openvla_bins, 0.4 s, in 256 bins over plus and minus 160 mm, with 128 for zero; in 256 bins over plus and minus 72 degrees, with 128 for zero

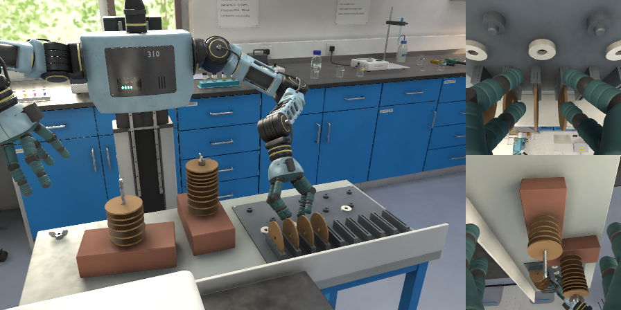R -362 28 723, 37 83 41, -14 -39 91, 112, tips 19 -66 131, 19 66 131, -19 66 131, -19 -66 131. L 151 138 910, 20 94 -26, 95 -13 28, 35, tips 18 25 131, 19 -26 131, -19 -25 131, -19 25 131. Base. Camera 534, 0 -92 -39

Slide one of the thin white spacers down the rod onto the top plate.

128 128 128 128 128 128 255 128 128 128 128 128 128 128 128 128 128 128 128 127 143 136 128 128 128 79 128 128 128 128 128 128 128 128 128 128 128 128 128 128 128
